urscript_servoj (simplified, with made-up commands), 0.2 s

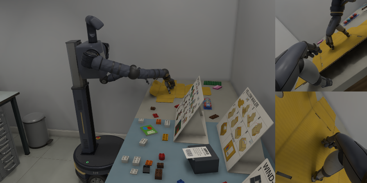R joints 68 -3 -82 40 89 -43 -51, 652 107 14, 23 -1 -97, 17 99 3, 92, tips 8 -9 123, 19 102 125, 4 95 125, -12 99 122, -28 99 105. L joints -11 14 9 122 41 -45 -24, 497 239 64, 53 -17 -83, -79 25 -56, 83, tips 15 2 124, 21 -96 126, 4 -97 125, -12 -96 122, -28 -96 107. Torso joints 682. Base. Camera 550 -1775 726, -9 93 -36, 100 8 -5
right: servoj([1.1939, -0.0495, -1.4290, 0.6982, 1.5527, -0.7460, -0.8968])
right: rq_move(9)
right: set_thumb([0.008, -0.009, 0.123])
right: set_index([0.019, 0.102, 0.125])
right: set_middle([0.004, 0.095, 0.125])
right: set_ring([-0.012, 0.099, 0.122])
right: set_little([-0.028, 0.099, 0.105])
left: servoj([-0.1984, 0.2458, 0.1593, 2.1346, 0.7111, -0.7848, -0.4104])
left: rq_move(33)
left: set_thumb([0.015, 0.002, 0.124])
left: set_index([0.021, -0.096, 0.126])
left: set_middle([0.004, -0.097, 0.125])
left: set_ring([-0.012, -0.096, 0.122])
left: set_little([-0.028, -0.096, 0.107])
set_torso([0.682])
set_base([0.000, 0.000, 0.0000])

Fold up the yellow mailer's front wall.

right: servoj([1.1596, -0.1087, -1.4027, 0.5533, 1.5982, -0.7600, -1.0216])
right: rq_move(50)
right: set_thumb([0.015, 0.013, 0.126])
right: set_index([0.021, 0.094, 0.127])
right: set_middle([0.004, 0.094, 0.126])
right: set_ring([-0.012, 0.100, 0.122])
left: servoj([-0.1906, 0.2633, 0.1507, 2.0934, 0.7546, -0.7405, -0.4414])
left: rq_move(56)
left: set_thumb([0.015, -0.003, 0.124])
left: set_index([0.021, -0.092, 0.126])
left: set_middle([0.004, -0.092, 0.125])
left: set_ring([-0.012, -0.092, 0.122])
left: set_little([-0.028, -0.093, 0.108])
set_torso([0.681])
set_base([0.000, 0.000, 0.0001])
